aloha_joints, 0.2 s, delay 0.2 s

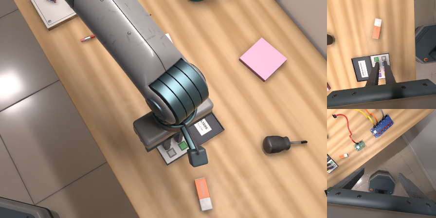R joints 106 0 -76 72 -79 108 -104, 595 95 1041, 0 0 -100, 0 -100 0, 128. L joints -41 119 28 110 105 -68 -11, 519 461 840, 0 0 -100, -71 -71 0, 17. Torso joints 556. Camera 540 273 1561, -7 33 -94, 97 23 1
[-0.707, 2.069, 0.490, 1.927, 1.837, -1.186, -0.194, 0.14, 1.843, 0.002, -1.327, 1.259, -1.378, 1.879, -1.821, 1.00, 0.556]

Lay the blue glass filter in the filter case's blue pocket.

[-0.624, 2.103, 0.523, 1.887, 1.930, -1.283, -0.226, 0.31, 1.843, 0.002, -1.327, 1.259, -1.378, 1.879, -1.821, 1.00, 0.556]
